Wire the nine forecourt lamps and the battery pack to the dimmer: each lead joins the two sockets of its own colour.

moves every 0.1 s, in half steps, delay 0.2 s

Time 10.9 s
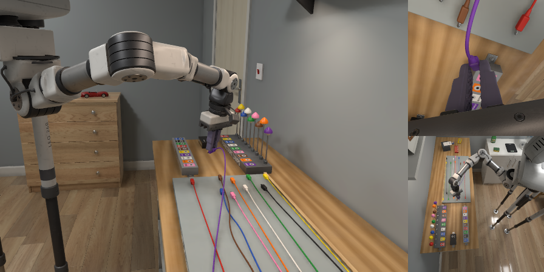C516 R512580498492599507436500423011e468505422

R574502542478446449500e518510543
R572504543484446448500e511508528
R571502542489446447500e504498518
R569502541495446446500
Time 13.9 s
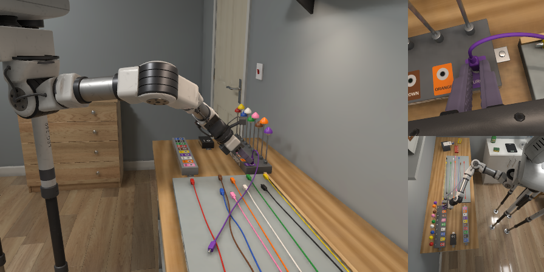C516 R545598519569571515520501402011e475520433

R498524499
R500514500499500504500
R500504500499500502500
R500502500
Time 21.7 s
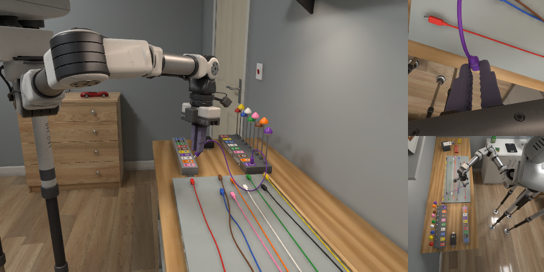C516 R496570468500600499566499425011e447506393

R478502638524528463500e542498544
R477502639523528462500e561516562
R477500639521528461500e571508589
R478502638520528463500
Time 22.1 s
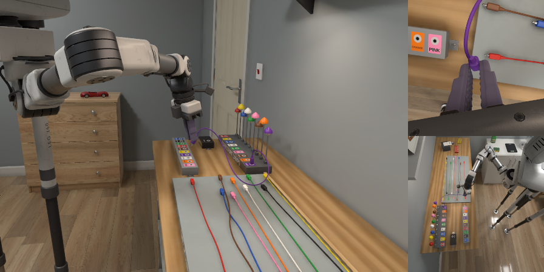C516 R492570497527595514549499413011e456506403

R478508635517528460500e579512643
R478520628514526461500e575534662
R481544607511522468500
R486566579508516476500
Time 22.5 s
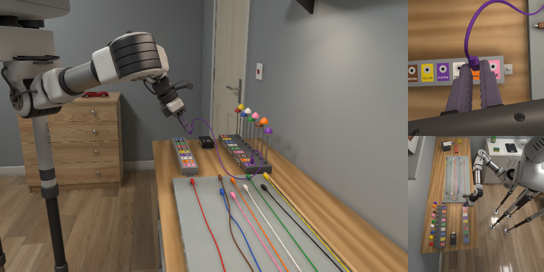C516 R487572525555582518531500405011e472508432

R490578544505510486500
R496578519502504494500e511530553
R499560504e504514528
R500536500
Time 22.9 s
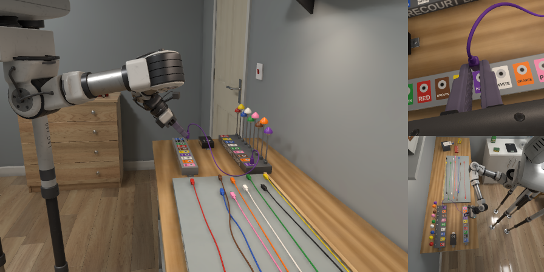C516 R484585540568572515520501402011e478517453

R498518499500500500500
hold
hold
hold
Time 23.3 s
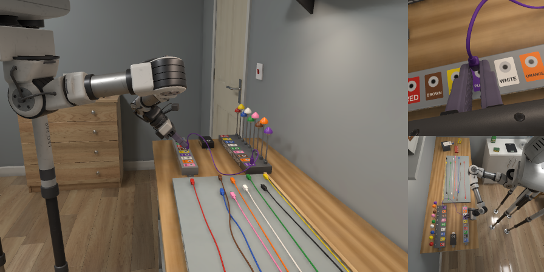C516 R484593540568571515520501402011e478518454

R500508497
R500518497
R500520497
R500518500
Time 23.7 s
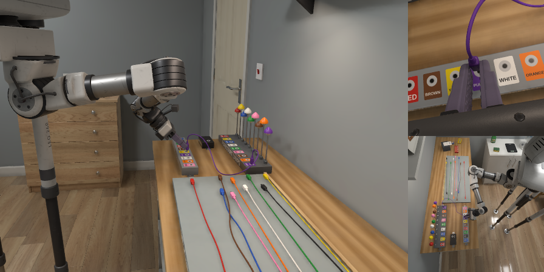C516 R484594540568571515520501402011e478519454

R500518500
R500518500
R500520500
R500522500499500504500
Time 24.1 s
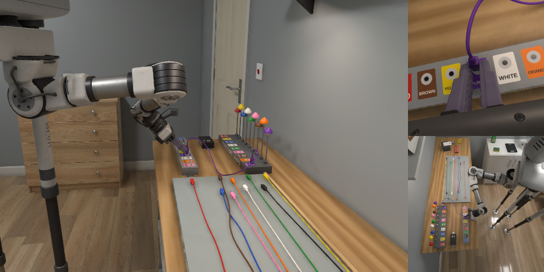C516 R484597540569571515520501402011e479521455

R501526498
R498524499498500506500
hold
R498522499
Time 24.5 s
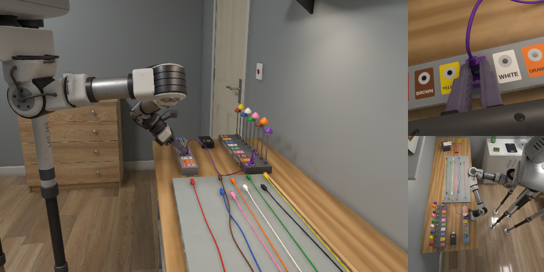C516 R484598540569570515520501402011e479523456

R501514498498500506500
R501506498499500504500
R501504498
R500504500499500502500
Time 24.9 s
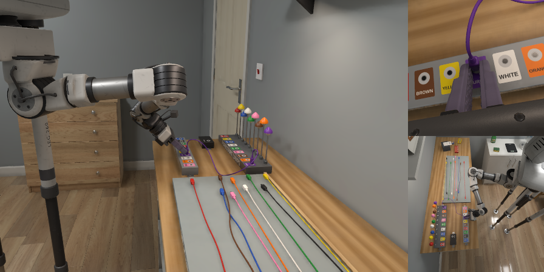C516 R484598540569571515520501402011e479523455

hold
hold
R500500500500500500500
hold
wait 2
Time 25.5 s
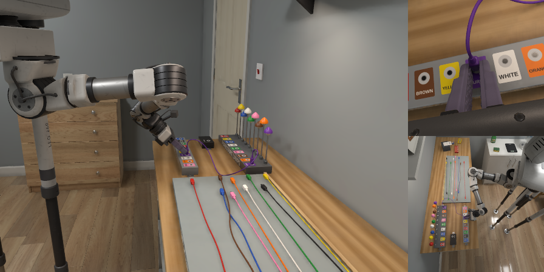C516 R484598540569571515520501402011e479522456

R500500500500500500513
hold
hold
hold
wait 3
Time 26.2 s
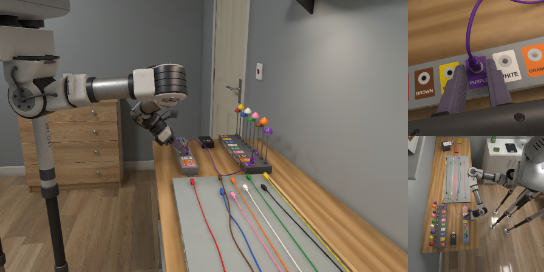C516 R484598540569571515520501402024e479522456

R498492499500500503500
R497478498
R494450495
R489424494499502502500
R495406484497510510500
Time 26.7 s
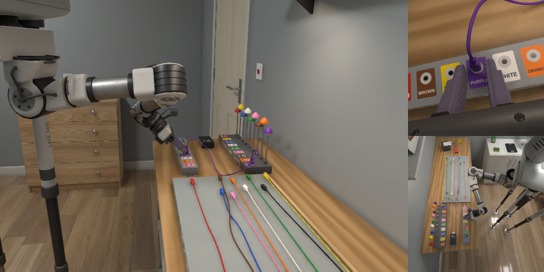C516 R483595539568571515520501402024e478520454

R507404470497520520500e485448459
R526424452498532533500
R541448438500542544500
R551474431502548551500
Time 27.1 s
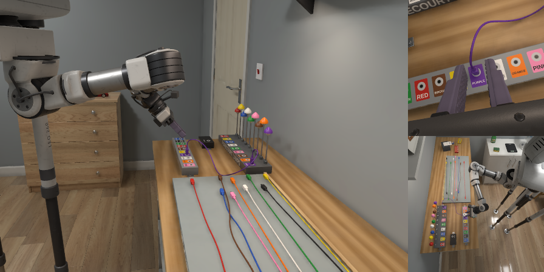C516 R483576535562578507510501401024e476510445

R555492429505552554500
R558502428511552553500
R558502428518552550500
R558502428522550548500
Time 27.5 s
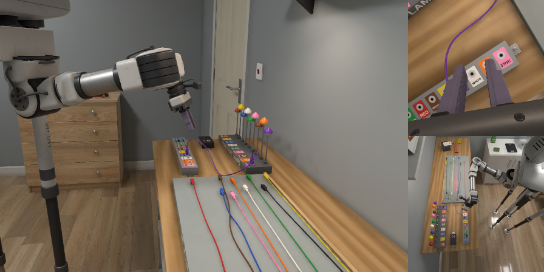C516 R494571521529596494474501403024e474515432

R558502428526550546500
R558504428531552543500
R558504428533552539500
R557502430537550537500
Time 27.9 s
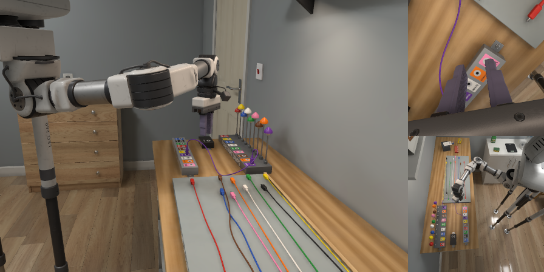C516 R507571505493600507440501420024e471526419

R558502431541550532500
R557510433544550528500
R554522433545548523500
R546542444539542518500e461582462
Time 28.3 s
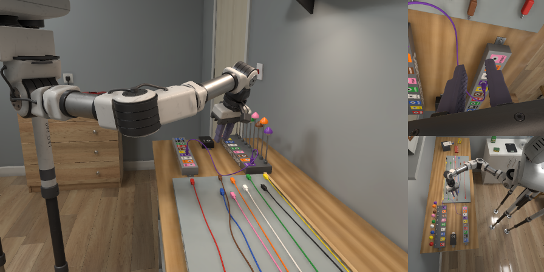C516 R519571490477588541414501448024e464538407

R535564459529532511500e466580475
R519576477516518505500e474568488
R508578489507508500500
R502560497503502500500
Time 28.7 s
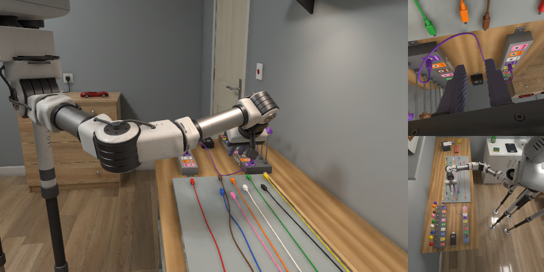C516 R528581479482571568403501474024e457555401

R500540500
R500520500
hold
hold
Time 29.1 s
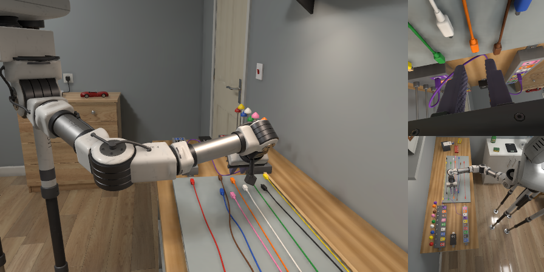C516 R529592478483570570403501476024e456560402

R497506510500504500500
R495514521500508500500
R491526528500510500500
R491532526500510500500
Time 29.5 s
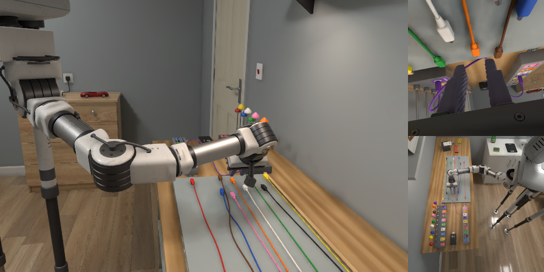C516 R529594480485570570403501477024e455561401

R495528516500508500500
R498518506
R499510502
hold
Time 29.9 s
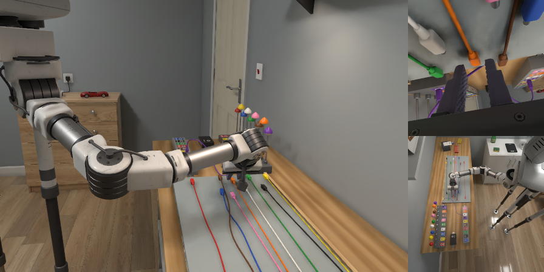C516 R528599484489570571401501484024e453564401

hold
R500500500500500500476
hold
hold
hold
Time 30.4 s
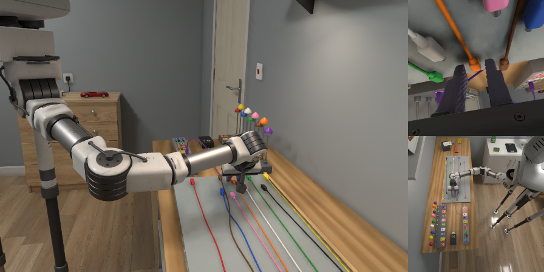C516 R527600484489570571401501484023e453565401

hold
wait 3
R502492491
R503480482
R505454479
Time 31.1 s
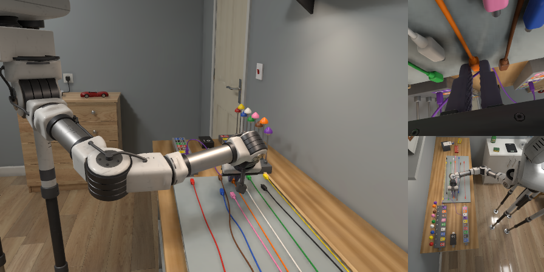C516 R527600484489570571401501484011e453564401

R505428484498498499500
R505404496491492498500
R506396512485484497500
R511410533473472493500
